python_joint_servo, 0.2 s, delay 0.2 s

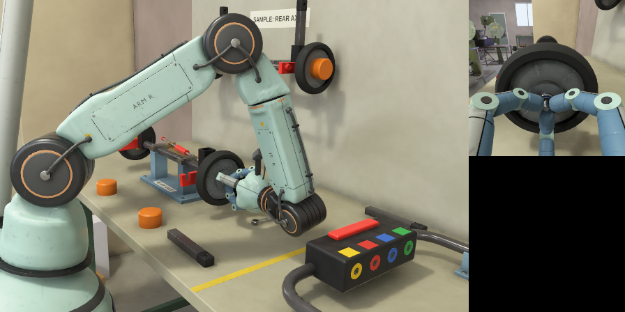R joints 27 39 113 65 102 -46, 359 38 100, -1 100 0, 87 1 -50, 9, tips 0 -13 132, 10 6 132, -11 6 131. Torso joints 157. Base. Camera -215 -772 422, 57 78 -25, 81 -59 2
arm.servo_j([0.477, 0.687, 1.964, 1.132, 1.788, -0.803])
arm.gripper.move(0.009)
arm.move_thumb(0.000, -0.013, 0.132)
arm.move_index(0.010, 0.006, 0.132)
arm.move_middle(-0.011, 0.006, 0.131)
torso.move(0.157)
base.move(0.000, 0.000, 0.000)

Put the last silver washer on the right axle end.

arm.servo_j([0.468, 0.685, 1.973, 1.139, 1.781, -0.808])
arm.move_index(0.011, 0.006, 0.133)
arm.move_middle(-0.011, 0.006, 0.133)
